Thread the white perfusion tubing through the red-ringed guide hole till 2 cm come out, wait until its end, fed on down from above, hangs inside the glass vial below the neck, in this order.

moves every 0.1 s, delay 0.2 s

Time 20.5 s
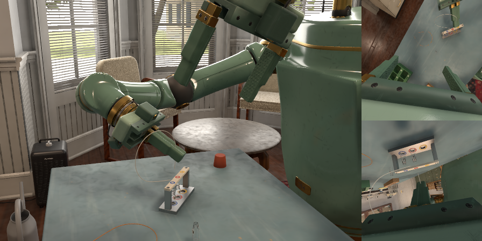C517 R499566411579550465540500592000e495551489 L509523364458590509576530557110e573516316

hold
hold
hold
hold
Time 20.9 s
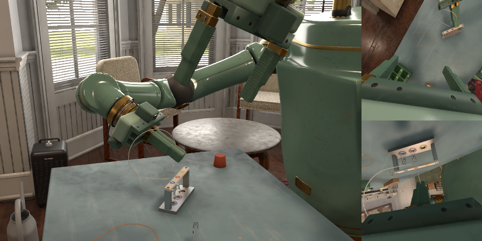C517 R499566411579550465540500592000e495551489 L509523364458590509576530557110e573516316

hold
hold
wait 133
R501502499499500497500
R502503498498500494500
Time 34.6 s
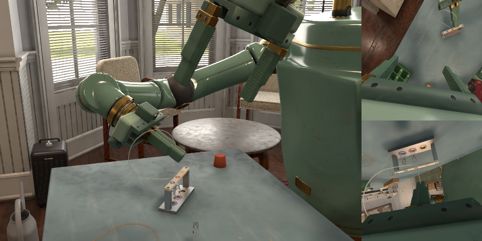C517 R499566411579550465540500592000e495551489 L509523364458590509576530557110e573516316

R503504497497500493500
R503504497497500494500
R502505498
R501505500
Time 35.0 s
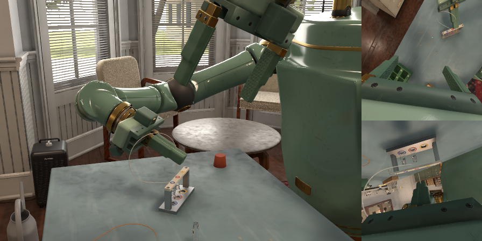C517 R499567410583543464540500592000e496553488 L509523364458590509576530557110e573516316

hold
hold
hold
R501501499
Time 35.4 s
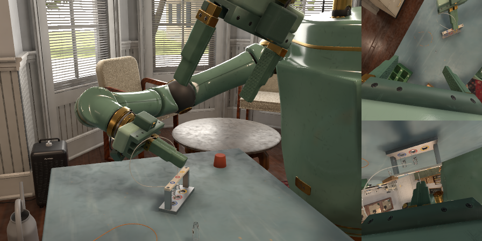C517 R500568410584541464540500592000e497554488 L509523364458590509576530557110e573516316

hold
R501502499
R501503500
R501503500
R500503500
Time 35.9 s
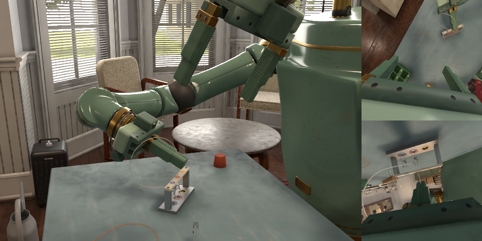C517 R500568409584541464540500592000e497554487 L509523364458590509576530557110e573516316

R500503500
R500503500
hold
hold
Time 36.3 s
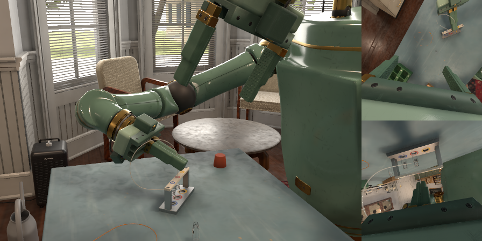C517 R500569409584541464540500592000e497555487 L509523364458590509576530557110e573516316

hold
R501502500
R501504500
R501506500
R500507500
R500507500
